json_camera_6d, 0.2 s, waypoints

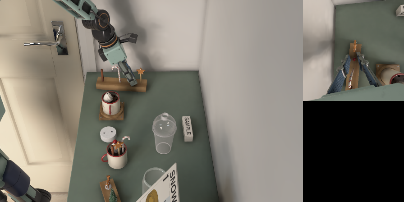R -75 -87 1439, 35 60 71, 26 67 -69, 27. Camera 1842, 1 -72 -69
{"arm": {"position": [-0.075, -0.087, 1.439], "rotation": [0.897, -0.435, -0.079, 0.263, 0.669, -0.695], "gripper": 0.027}}

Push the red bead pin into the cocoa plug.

{"arm": {"position": [-0.075, -0.087, 1.439], "rotation": [0.897, -0.434, -0.083, 0.263, 0.675, -0.689], "gripper": 0.000}}
